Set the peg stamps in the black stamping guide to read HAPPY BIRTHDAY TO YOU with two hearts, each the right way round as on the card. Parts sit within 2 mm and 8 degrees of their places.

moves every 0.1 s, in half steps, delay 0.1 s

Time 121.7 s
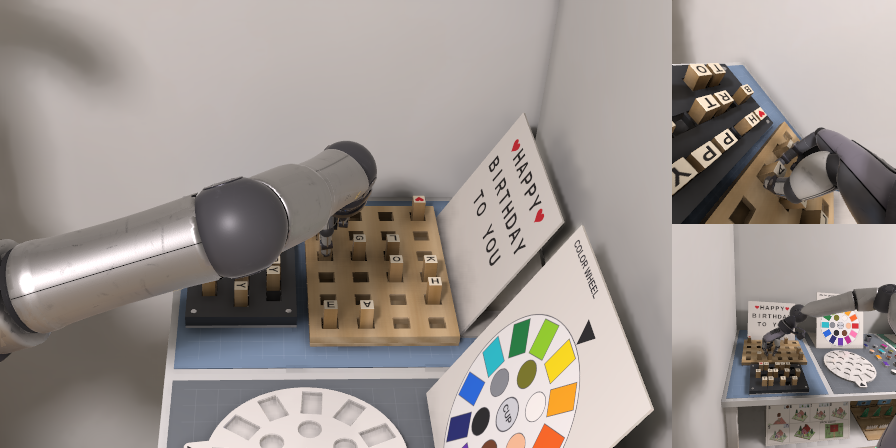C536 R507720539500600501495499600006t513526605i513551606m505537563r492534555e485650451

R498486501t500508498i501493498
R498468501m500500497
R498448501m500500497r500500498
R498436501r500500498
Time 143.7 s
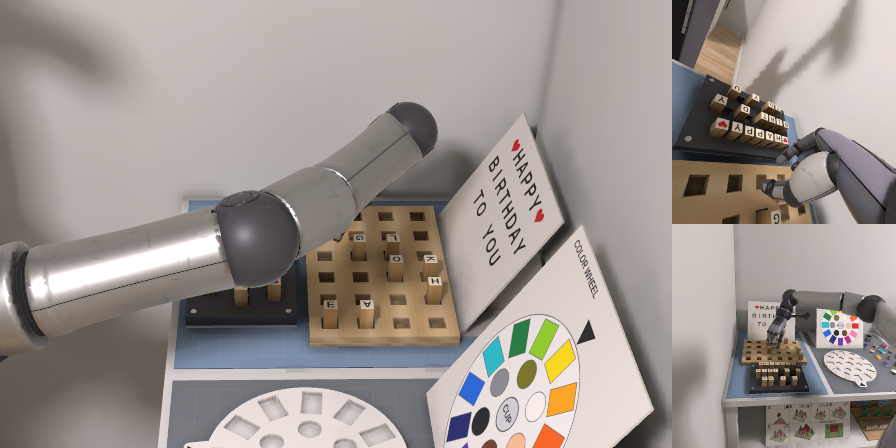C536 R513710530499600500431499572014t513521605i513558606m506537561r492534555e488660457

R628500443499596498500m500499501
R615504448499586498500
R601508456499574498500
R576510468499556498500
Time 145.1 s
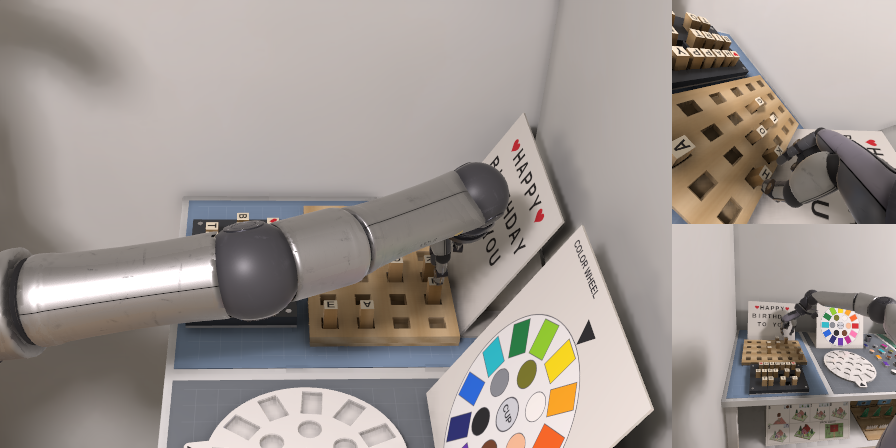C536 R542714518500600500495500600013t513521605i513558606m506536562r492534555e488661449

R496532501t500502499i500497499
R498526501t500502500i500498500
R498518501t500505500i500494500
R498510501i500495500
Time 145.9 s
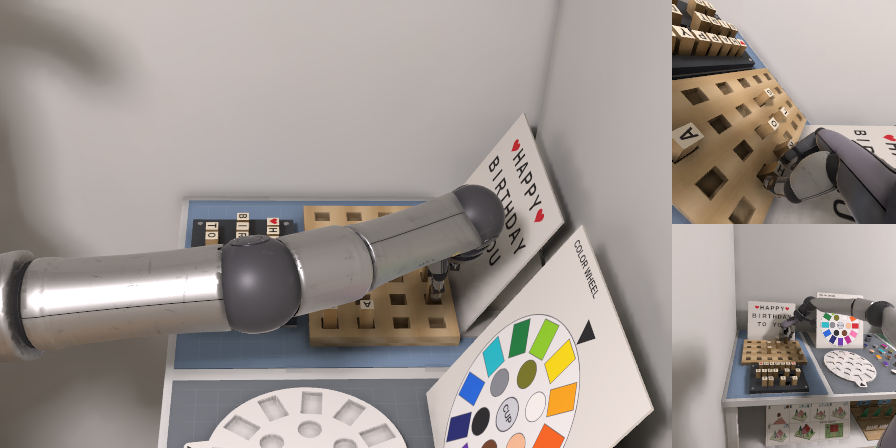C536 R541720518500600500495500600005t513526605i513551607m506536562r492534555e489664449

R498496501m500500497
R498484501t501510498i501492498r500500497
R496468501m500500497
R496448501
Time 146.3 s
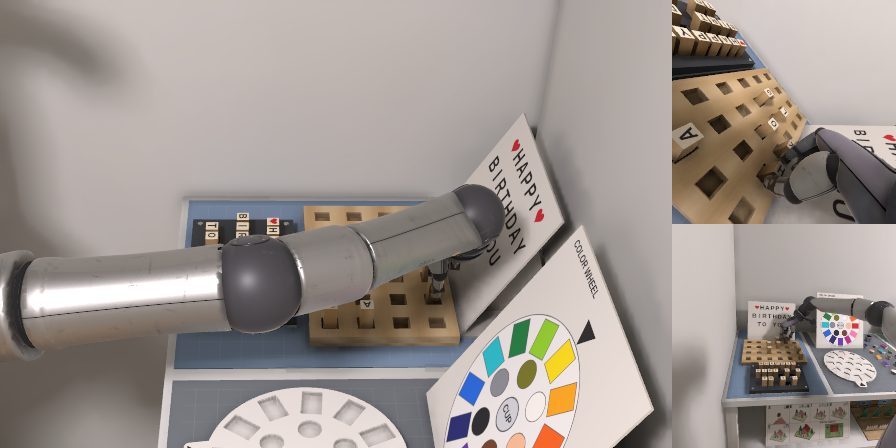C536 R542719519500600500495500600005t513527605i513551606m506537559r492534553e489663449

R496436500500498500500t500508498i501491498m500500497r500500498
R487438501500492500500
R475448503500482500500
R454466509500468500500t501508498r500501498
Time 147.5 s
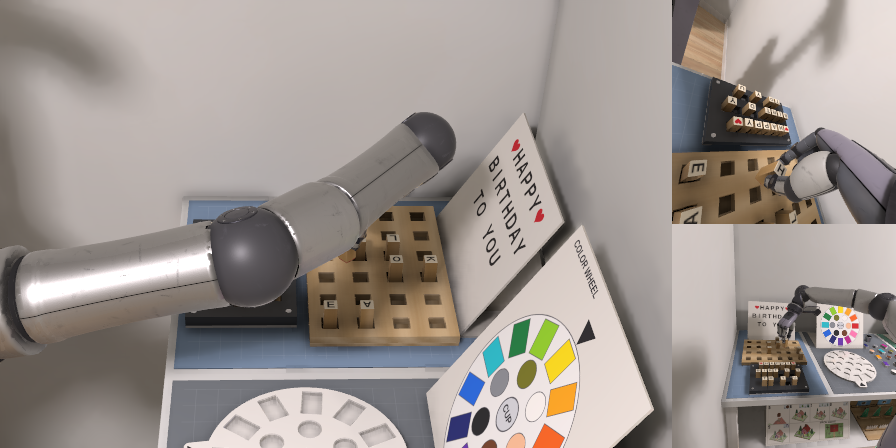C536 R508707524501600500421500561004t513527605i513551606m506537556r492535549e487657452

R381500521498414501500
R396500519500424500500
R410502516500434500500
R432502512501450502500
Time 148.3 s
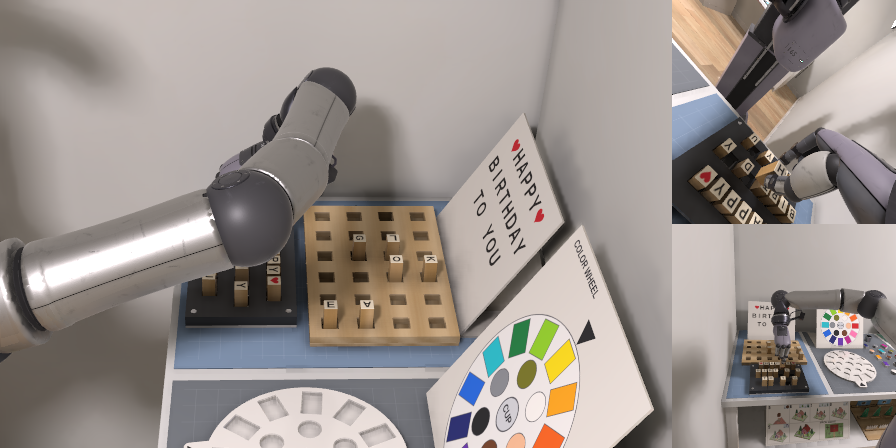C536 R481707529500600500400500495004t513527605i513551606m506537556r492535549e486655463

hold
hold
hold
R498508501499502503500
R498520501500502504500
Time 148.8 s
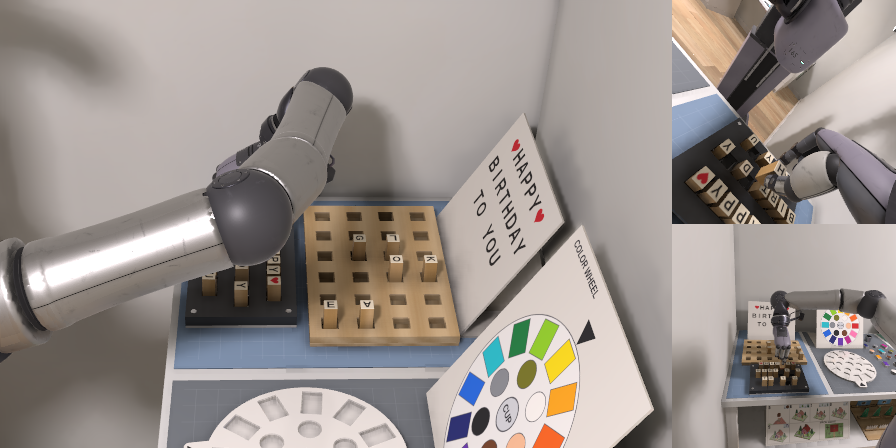C536 R481708529500600500400500495004t513527605i513551606m506537556r492535549e486656463

R501536502500502504500
R501544502500500504500
R498540501
R498532501
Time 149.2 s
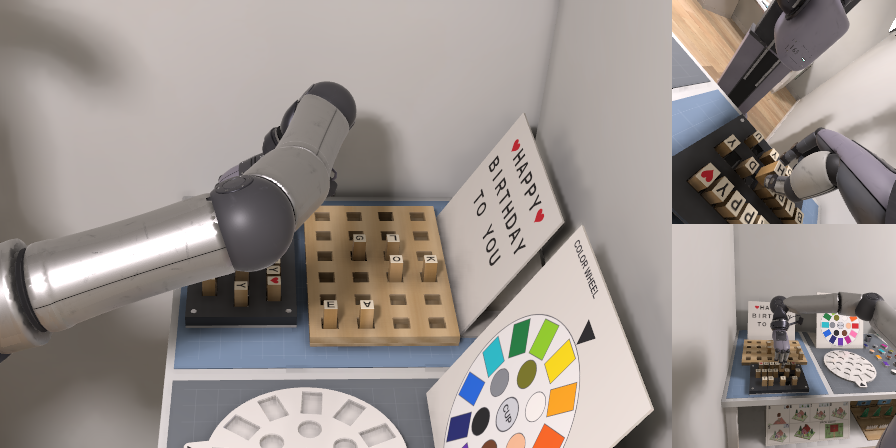C536 R481714529497600499400497496004t513527605i513551606m506537556r492535549e487659464

R498522501
R498518501
R498516501
R496514501
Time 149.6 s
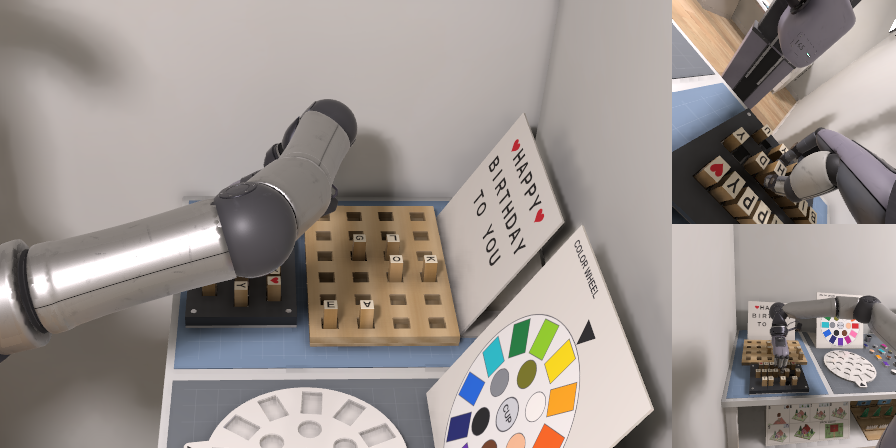C536 R481718529497600499400497496004t513527605i513551606m506537556r492535549e487661465

R496512501
R498510501
hold
hold
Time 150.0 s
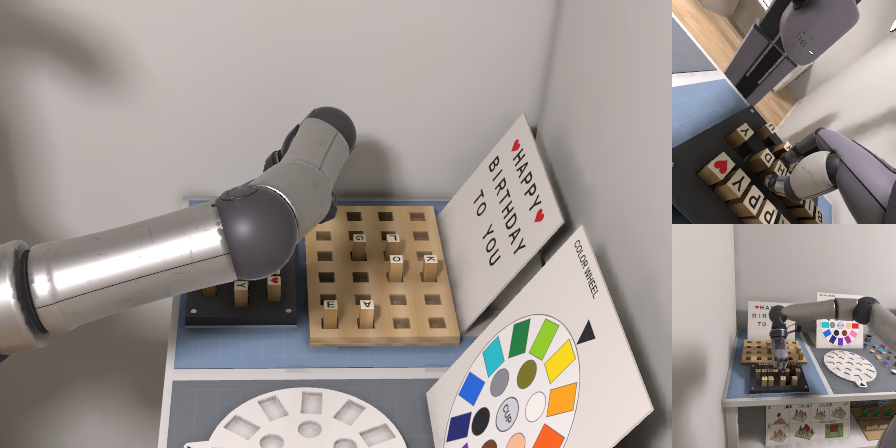C536 R481720529497600499400497496004t513527605i513551606m506537556r492535549e487661465

hold
hold
Rt501504499i501495499
Rt500501500i500499500
Rt500498500i500501500
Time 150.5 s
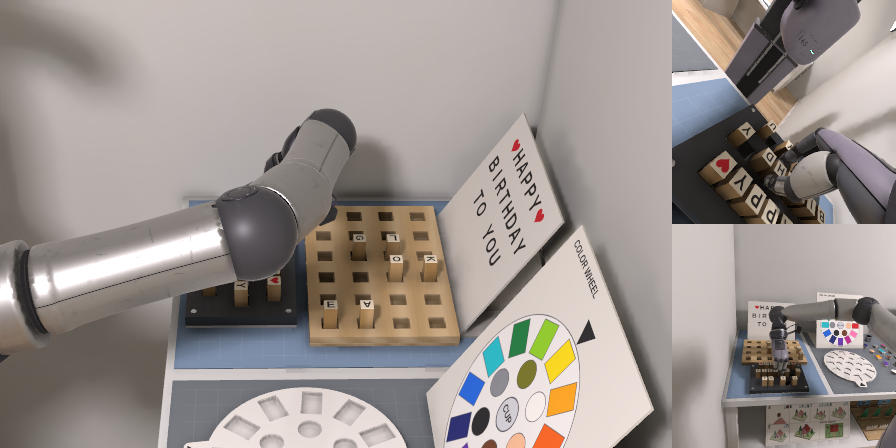C536 R481721529497600499400497496005t513526605i513552607m506537556r492535549e487662465

R497494499t500497500i500503500
R497482499t500496500i500504500
R498468501t500495500i499506499m500500502r500500502
R498452501500502500500t500498500i500503499m500501503r500499504
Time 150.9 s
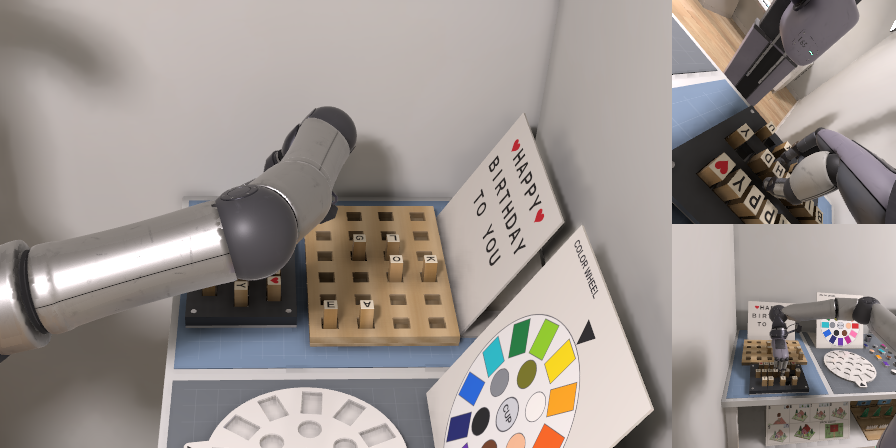C536 R481718529497600499400497496011t513522605i513555607m506537556r492535550e487660464

R500444500500504500500t500501499i500500499r500499504e498484490
R510454492499516498500t500499499i500502499m500501503r500499504
R524472484499530498500
R541488473499550498500t500498500i500502500r500500502
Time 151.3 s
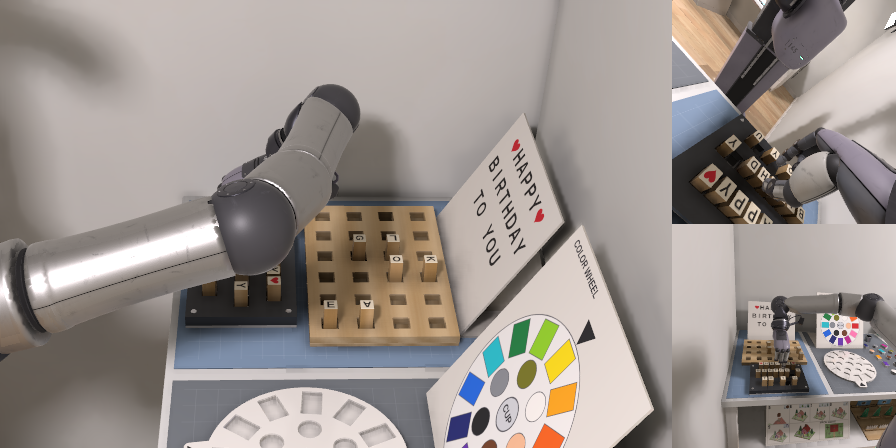C536 R483711528497600499400497504014t513521604i513558605m506538560r492534554e487658461

R555496465500566500500m499500501
R569498458499580498500
R578498452501592497500
R583498448499598498500m500499501
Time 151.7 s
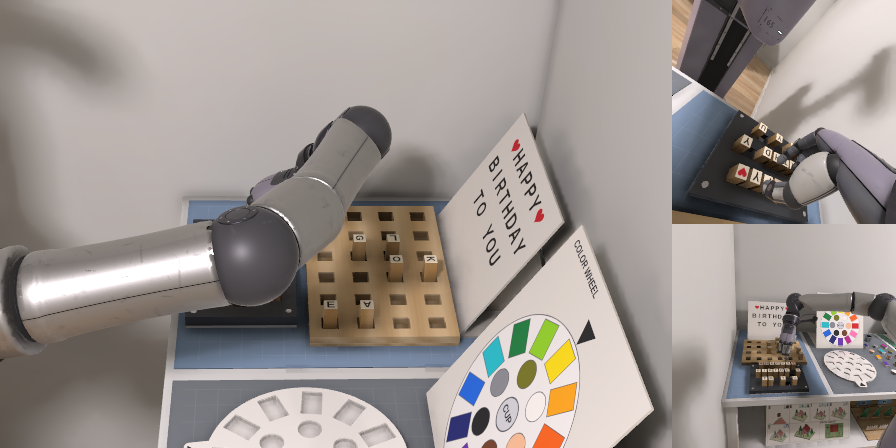C536 R494710522498600500412498547015t513520605i513559606m505538561r492534555e488657447

R585498447499602498500
R585498449499600498500e480508407
R582500451499596498500m500500501e481512419
R573506456499588498500
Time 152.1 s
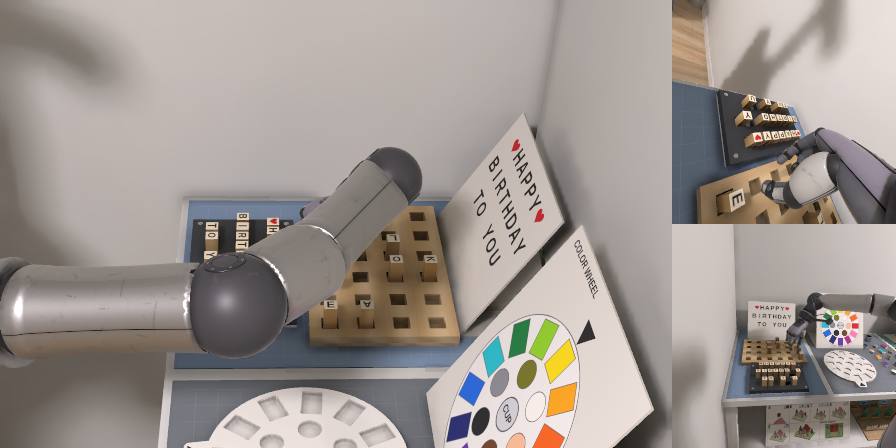C536 R509710512499600500454499589015t513520605i513558606m505537562r492534555e485658430

R563510462499576498500
R547510473499558498500
R533508481499540498500
R517506489500522500500
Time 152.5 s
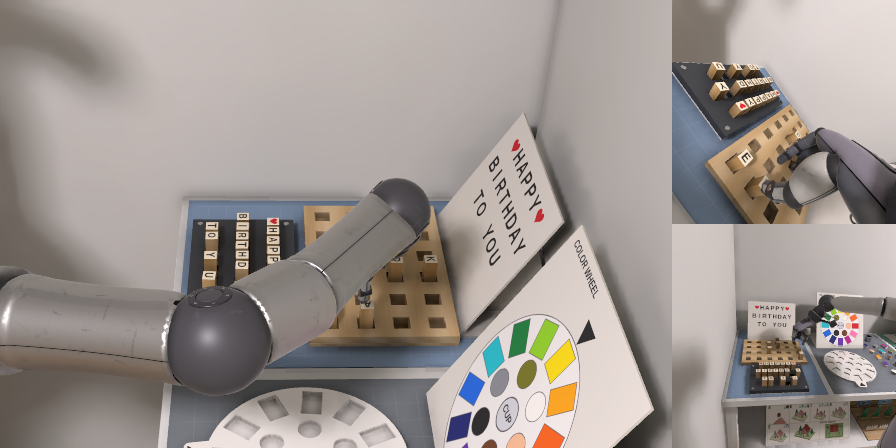C536 R519712507500600500491500600015t513520605i513559606m505537562r492534555e482659423

hold
hold
hold
R499508503
R499520503
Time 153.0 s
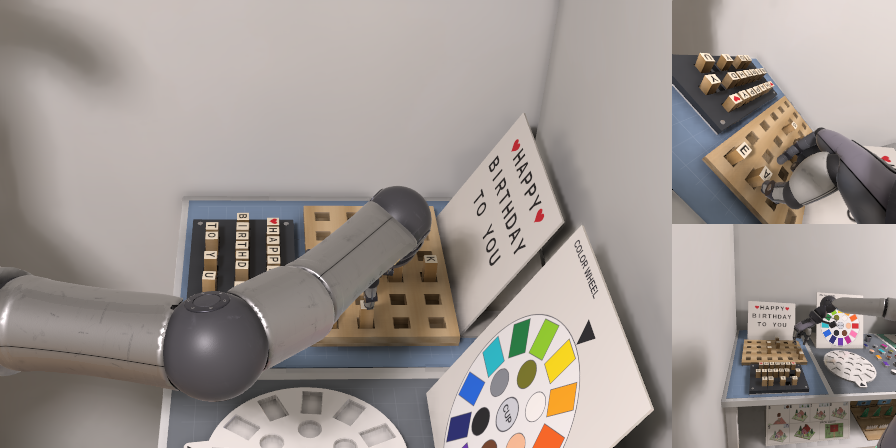C536 R520713506500600500495500600015t513520605i513559606m505537562r492534555e482659423

R499532503
R499534503t500503500i500497500
R498528501t500505499i500495499m500500499r500500499
R498520501t500503500i500496500m500499500r500500501
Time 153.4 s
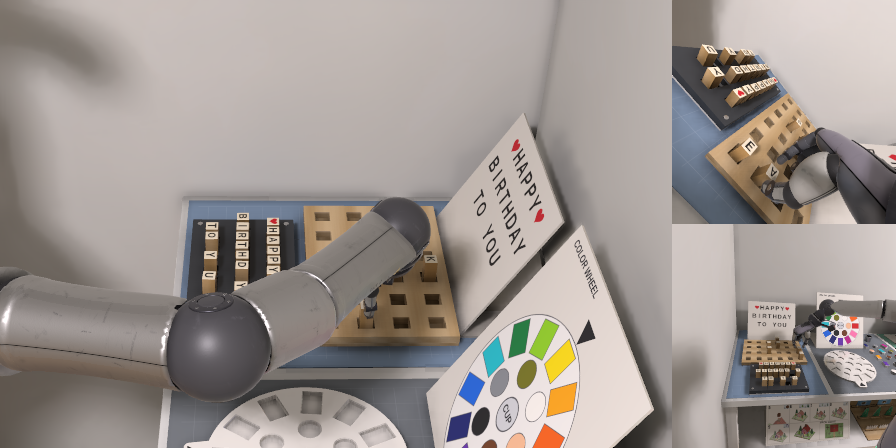C536 R520718506500600500495500600013t513521605i513557606m505537562r492534555e483661424

Rt500504500i500495500m500499500r500500501
R498504501m500500501
Rt500504500i500495500
Rt500504500i501494500r500500499
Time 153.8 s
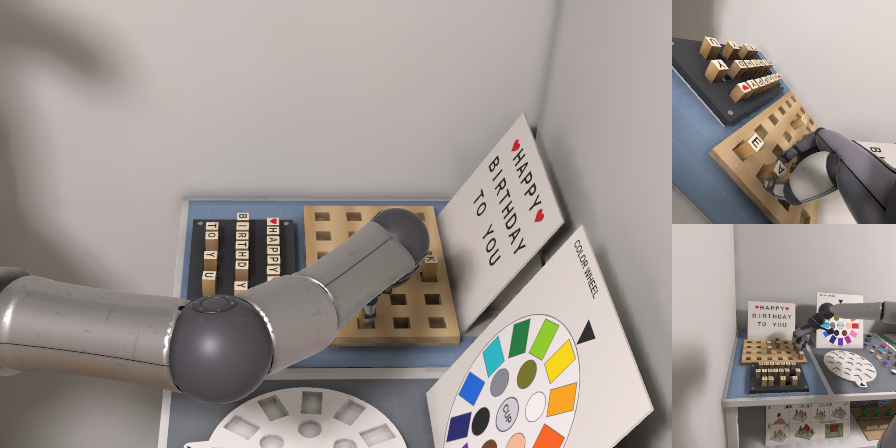C536 R520720506500600500495500600006t513525604i513553606m505536563r492534556e483661424

Rt500502499i500497499
Rt501506498i501494498m500500498r500500498
Rm500500497r500500497
R498496501t500508498i501493498
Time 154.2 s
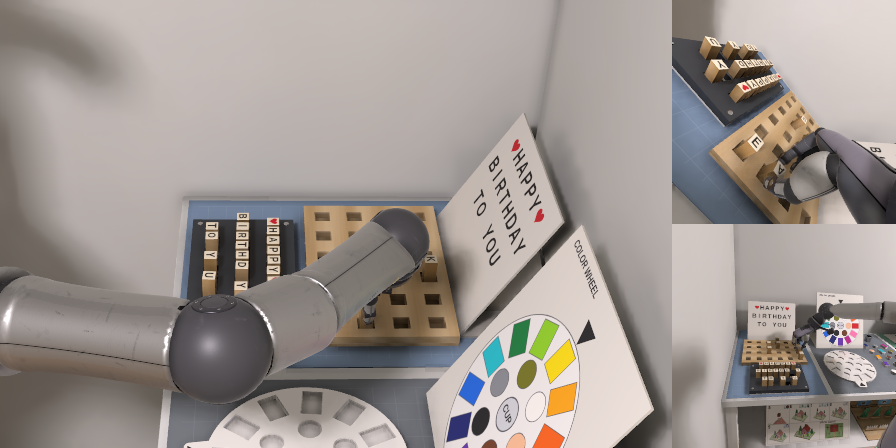C536 R520720506500600500495500600005t513526604i513551605m505537562r492534555e483661424

R498484501m500500497r500500498
R498468501t500507499m500500497r500500498
R498450501
R496438501500498500500
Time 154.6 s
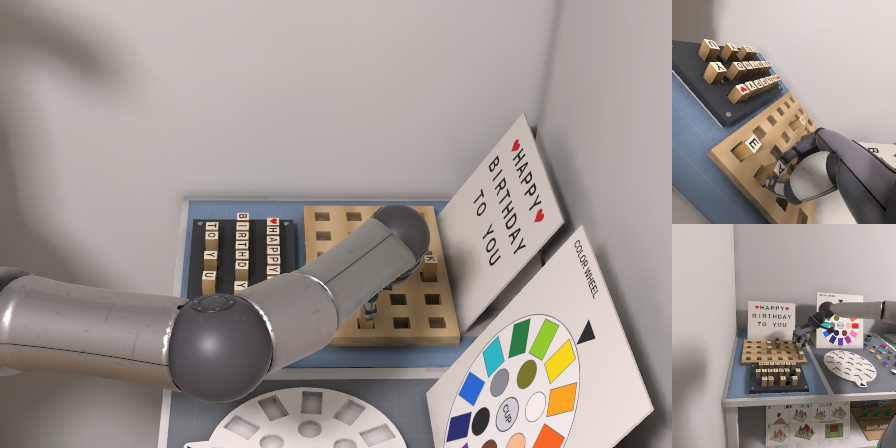C536 R520717506500600500495500600005t512526605i513551606m505537558r492534552e482660423

R491438504500492500500t501507498m500500498r500501498
R483448505500484500500
R469468510500468500500
R458484514499452498500
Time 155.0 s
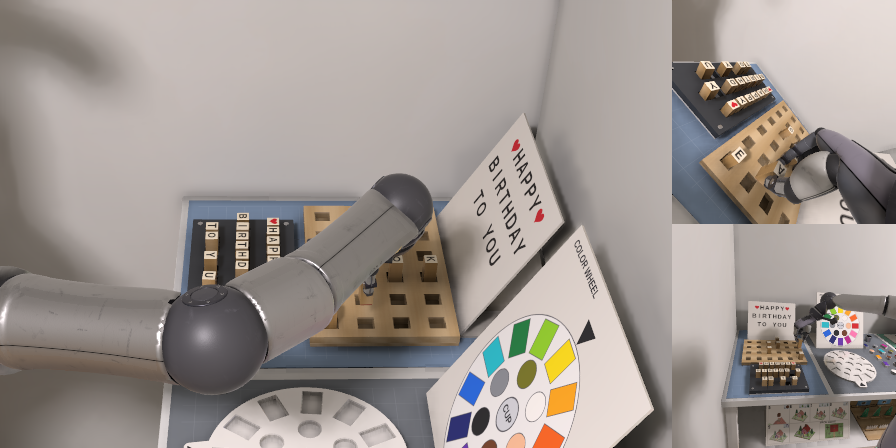C536 R519708507500600500489500599005t512526605i513551606m505537556r492535550e482657424

R443494520500436500500
R433498522500426500500
R426498525500416500500
R420500525498410501500e518500555
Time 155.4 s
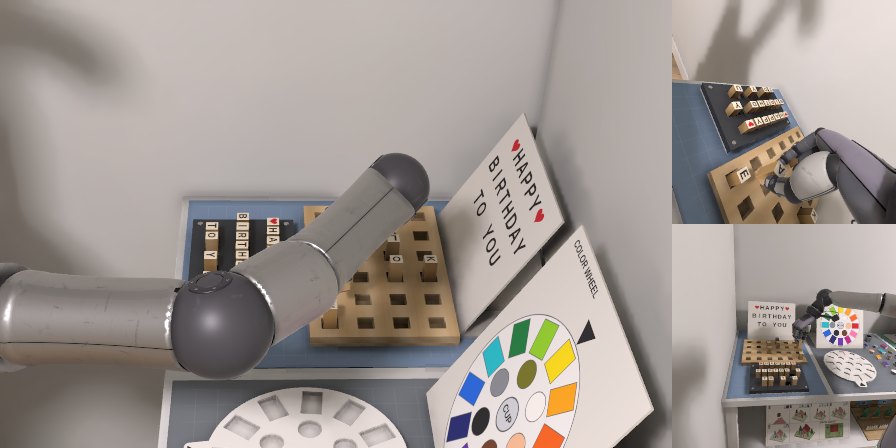C536 R509707510500600500453500588005t513526605i513551606m505537556r492535550e484657429

R417498528498406501500e516500562
R417498528500406500500
R420500527501408502500
R423500524501414502500
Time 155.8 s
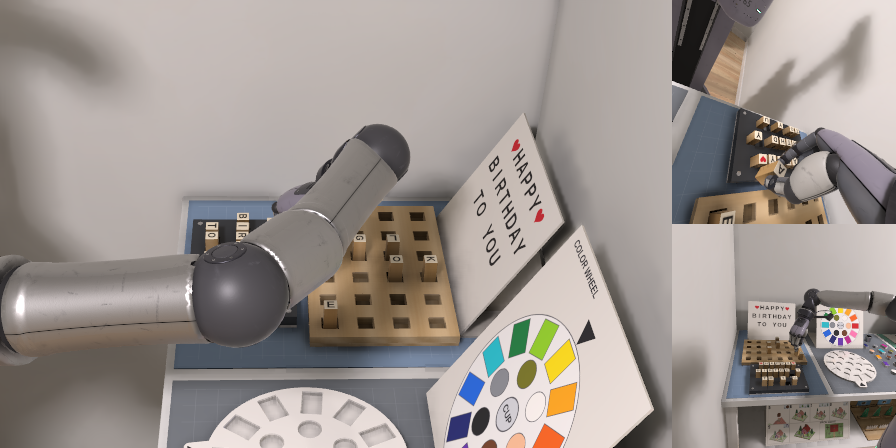C536 R495706515501600500413501549005t513526605i513551606m505537556r492535550e487656441

R433502522499424503500
R443504518498436501500
R456502515500452500500
R469502510500466500500
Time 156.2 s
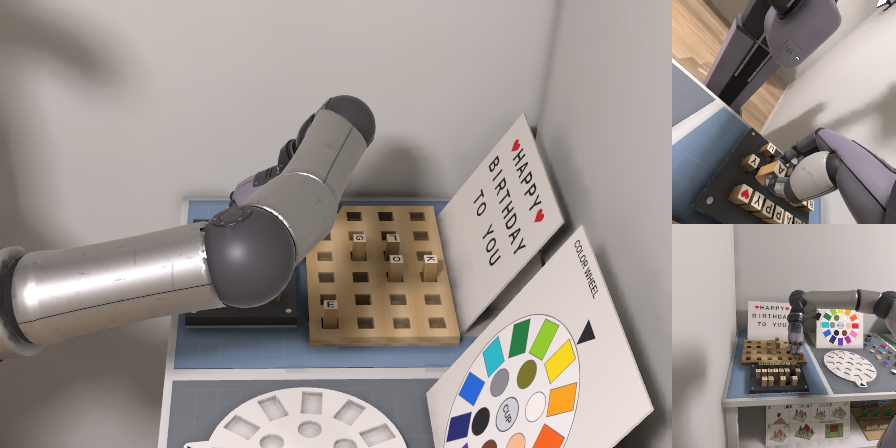C536 R484707518500600500400500507005t513526605i513551606m505537556r492535550e487655451

R483502505500482500500
R490500502
R494498502500498500500
R496498501
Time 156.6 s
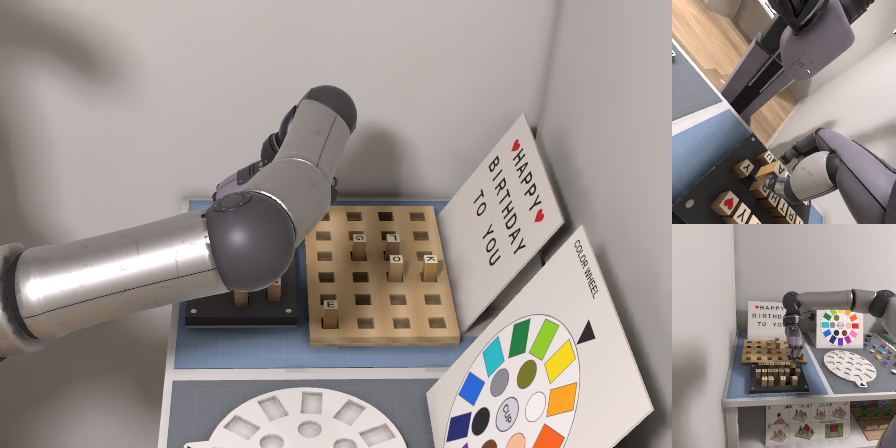C536 R481707519500600500400500495005t513526605i513551606m505537556r492535550e487655453

hold
hold
R498510501
R498522501500502500500
R498538501498504501500
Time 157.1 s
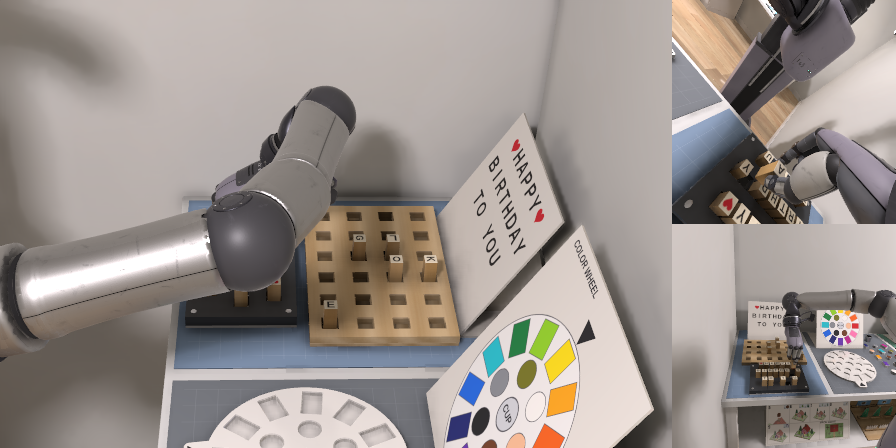C536 R481709519499600500400499496005t513526605i513551606m505537556r492535550e487655453

R497544499
R497542499
R498532501
R498522501
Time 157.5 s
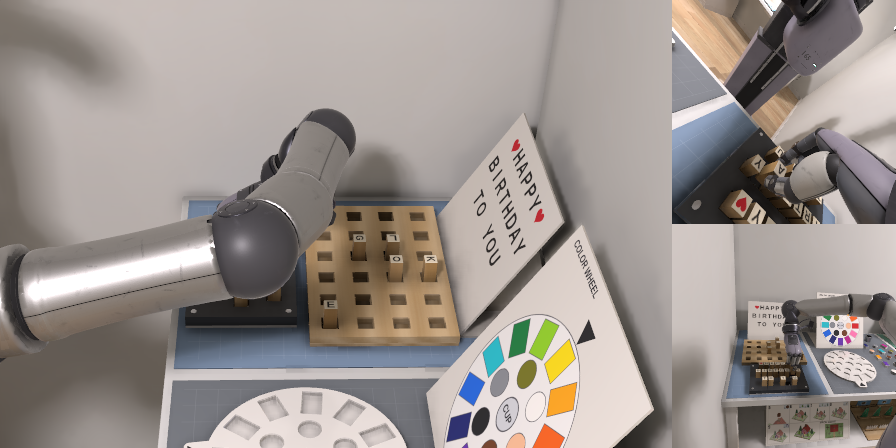C536 R481716519499600499400499497005t513526605i513551606m505537556r492535550e488658454

R498518501
R498516501
R498516501
R498512501
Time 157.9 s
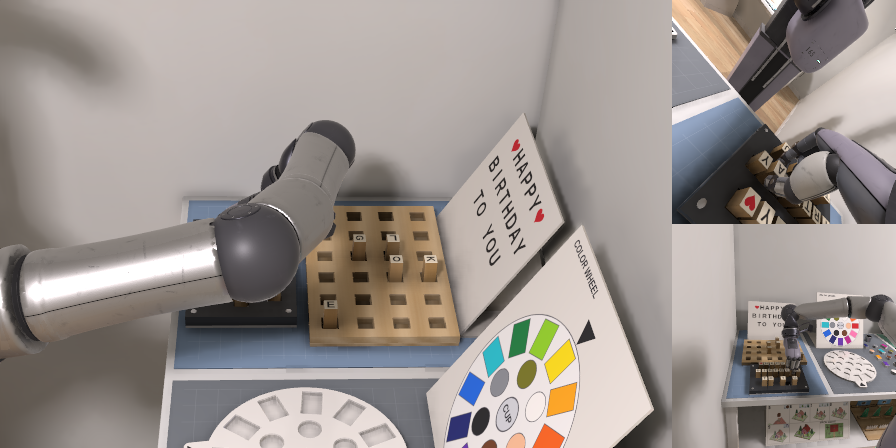C536 R481719519499600499400499497005t513526605i513551606m505537556r492535550e488659454

R498510501
hold
hold
hold
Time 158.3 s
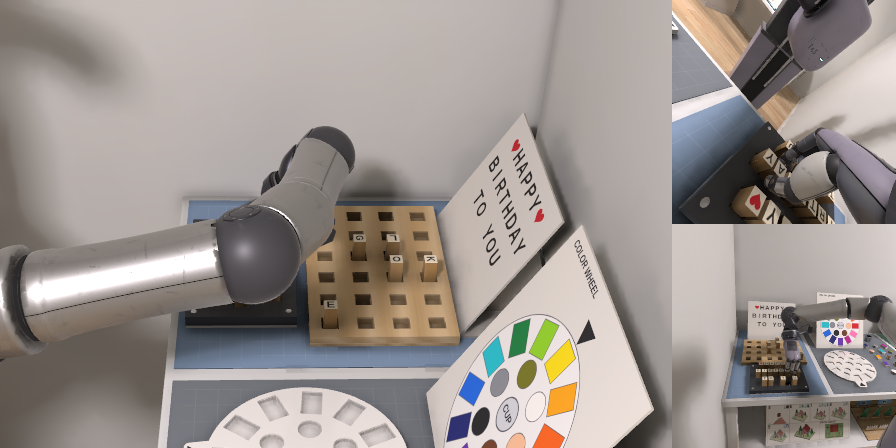C536 R481721519499600499400499497006t512526605i513552606m505537556r492535550e488660454

Rt501505499i501495499
R498498501t500502500i500498500
Rt500499500i500501500
R498496501t500498500i500502500
R498484501t500497500i500503500
R498468501t500497500e500496494
R498450501t500498500i499503500m500500501r500500501
R501444502500504500500i499503500m500500502r500499503
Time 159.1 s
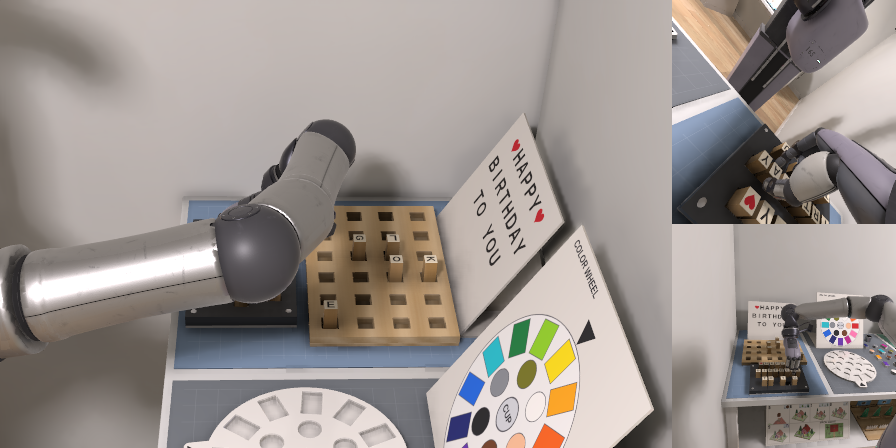C536 R481716519499600499400499497010t512523605i513554606m505537556r492535550e488659453

R514454503500516500500t500498500i499504500r500499504
R528472506500530500500m500500502r500499504
R551486510500548500500m500500502r500500503
R570494515500564500500
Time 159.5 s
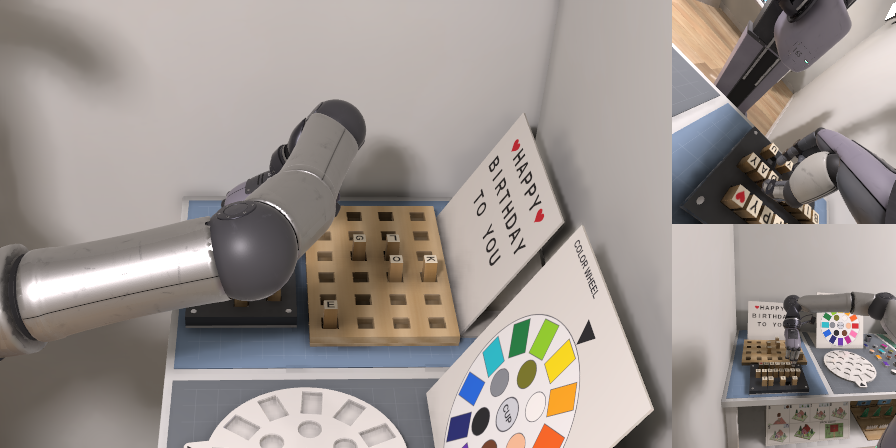C536 R486710520499600499401499512014t512521605i512558606m505537559r492534554e488657451

R587498519501580497500i500500499m500500502
R597498522501592497500m500500502
R605498521501600497500
R609498521500602500500m500500502
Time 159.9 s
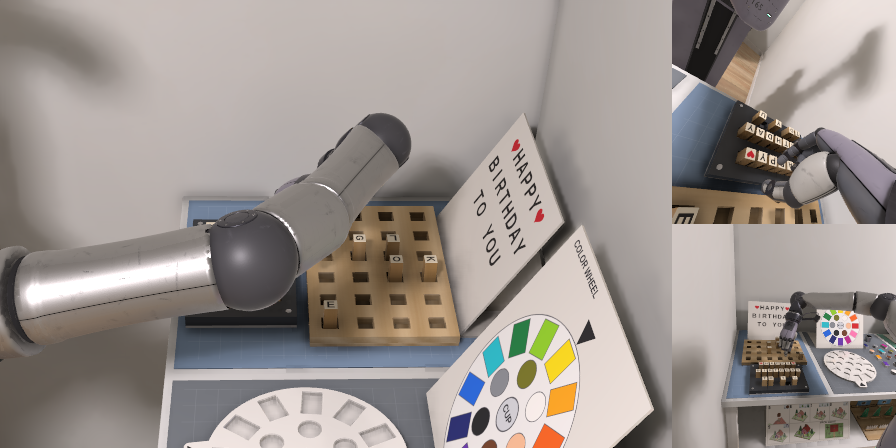C536 R502710523499600500420500560014t512521605i512558605m505537561r492534555e488657448

R609500521500600500500
R605500521501596497500e500502496
R593504519501588497500
R579508516501576497500
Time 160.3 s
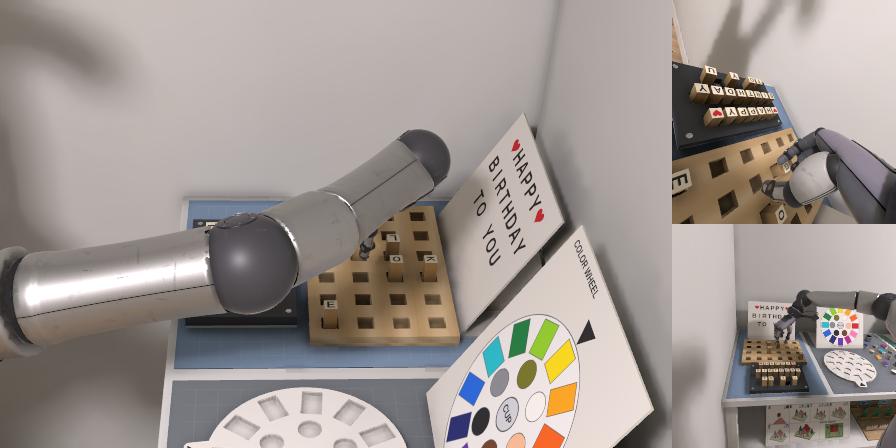C536 R521711527499600500466500594014t512521605i512558605m505537562r492534555e488657448

R559510513499558498500
R540508510499540498500
R522506506499522498500
hold
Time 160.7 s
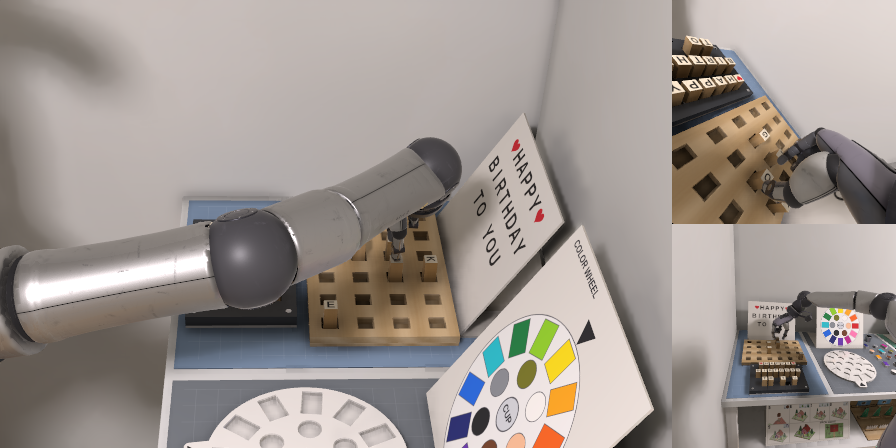C536 R530713529500600500494500600014t512521605i512558605m505537562r492534555e487657449

hold
hold
hold
R496510501
R496522501
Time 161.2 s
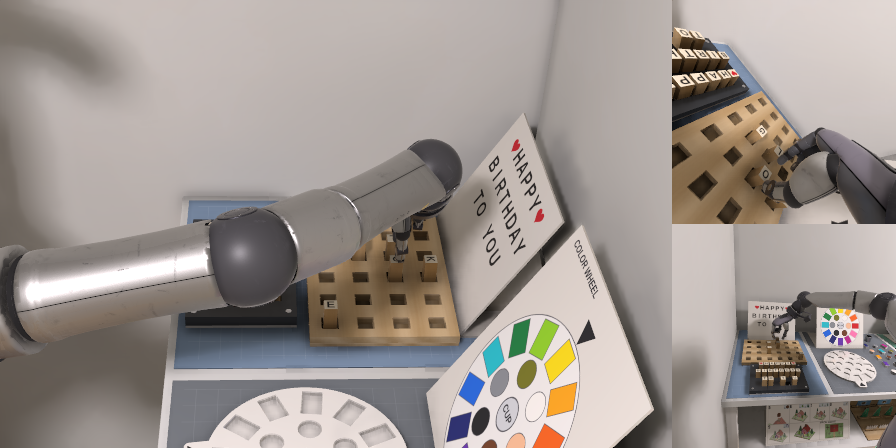C536 R530713529500600500495500600014t512521605i512558605m505537562r492534555e487657450

R496532501
R496532501t500503500i500497500
R496528500t501505499i501497500m500500499
R497520499t500504500i500498500m499500500
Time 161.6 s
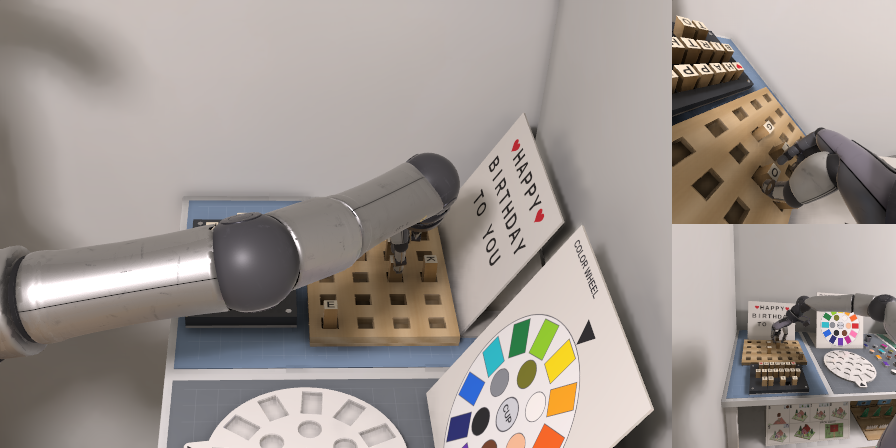C536 R530719529500600500495500600011t512523605i512556605m505537562r492534555e488659450

R498510501t500505500i500496500
Ri500496500m500500501
Rt500505500i500496500
Rt500505500i500495500
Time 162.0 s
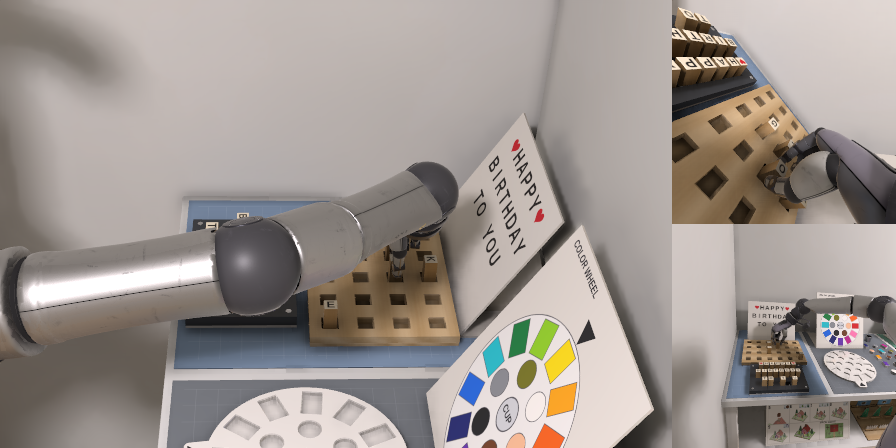C536 R530720529500600500495500600006t513527605i513553605m505536563r492534555e488660450

Rt500504499i500497499m500500499
R497496499t501505498i501494498m500500497r500500498
R497484499
R497468499t501508498i501492498m500500497r500500498
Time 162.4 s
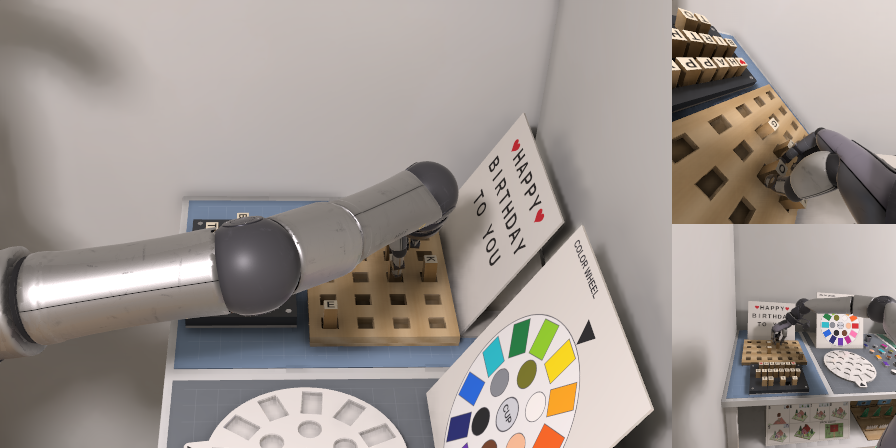C536 R530720529500600500495500600004t513527605i513552605m505537560r492534554e488659450

R498448501i501493499m500500497r500500498
R496436501r500500498
R487438501500492500500
R476448499500484500500m500500498r500500498
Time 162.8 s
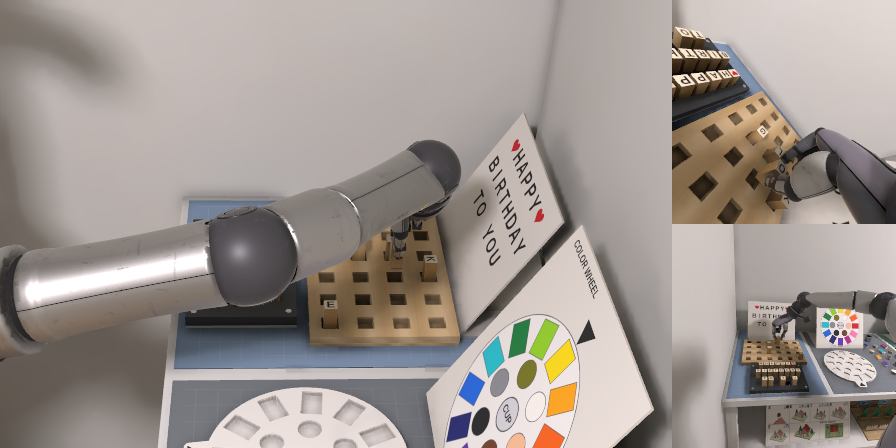C536 R529711529500600500494500600004t513528605i513552606m505537558r492534551e487655449

R455468496500468500500
R436484495500452500500
R415494492500436500500
R400498492500426500500
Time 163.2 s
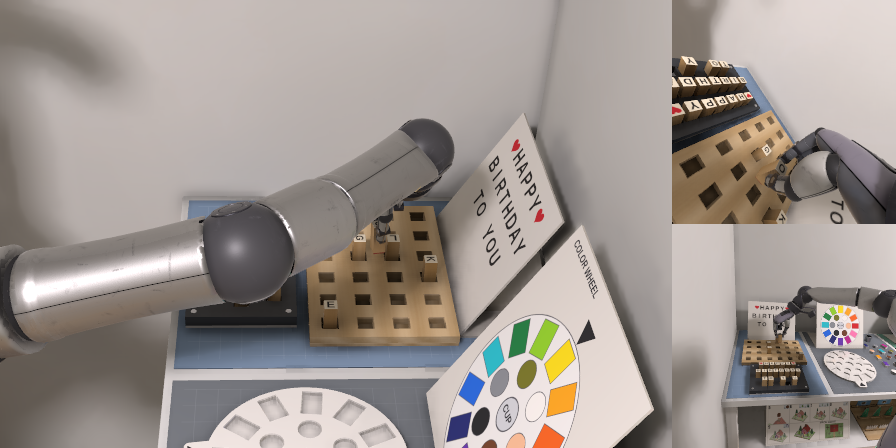C536 R520707528500600500469500595004t513528605i513552606m505537556r492534550e487654447

R387498491500416500500
R380498489500410500500e503508503
R375498489498406501500
R375498489498404501500
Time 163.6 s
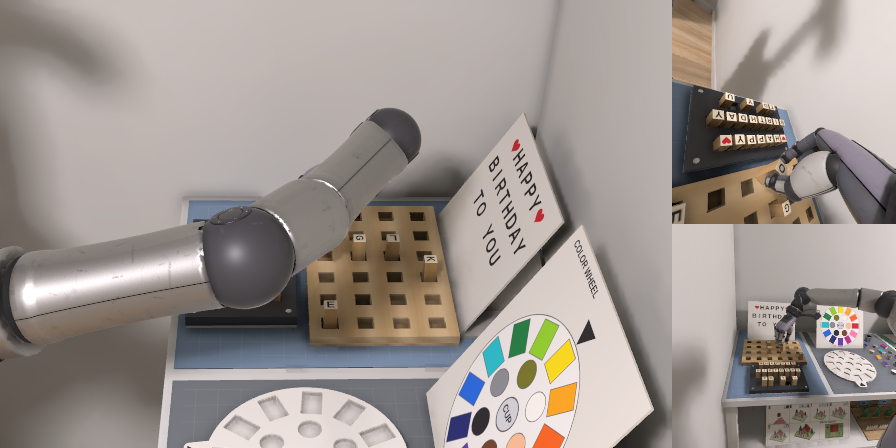C536 R500707526501600500426501567004t513528605i513552606m505537556r492534550e487655447

R378500490498408501500
R385500492499412503500
R398502491499422503500
R414502493498434501500
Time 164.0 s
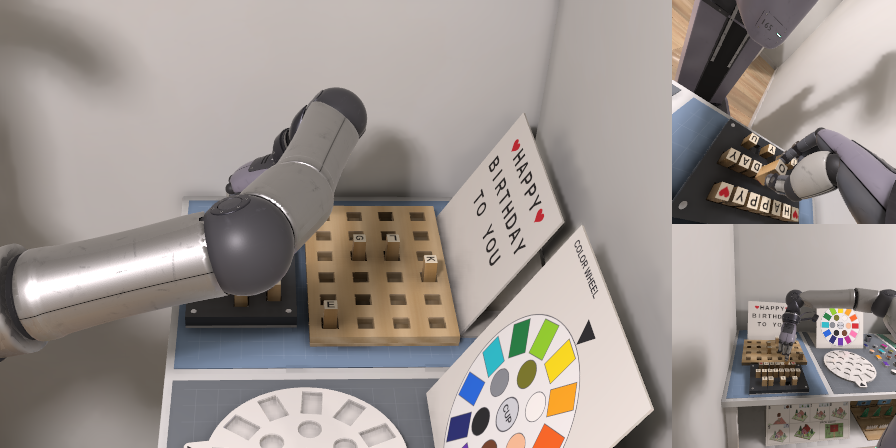C536 R480707524500600500402500520004t513528605i513552606m505537556r492534550e487654452

R433504494500452500500
R454502497500466500500
R473502498
R487500501498492501500
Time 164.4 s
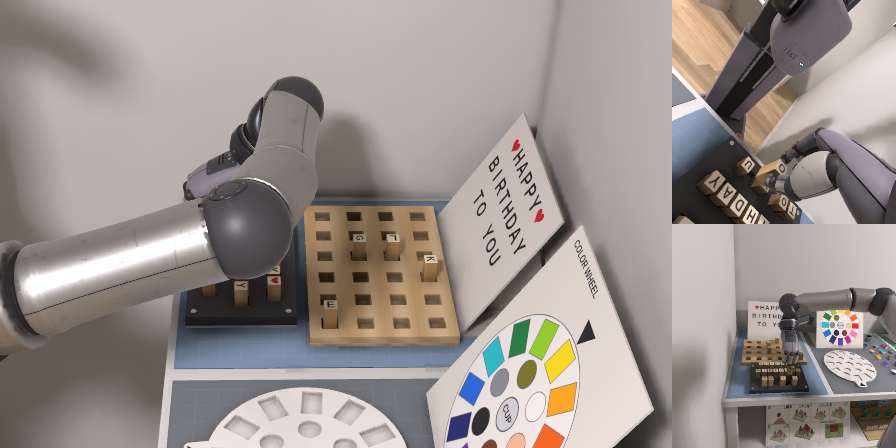C536 R471707524501600500400501496004t513528605i513552606m505537556r492534550e486653456

hold
hold
R498498501500500500500
hold
R500504500501500504500
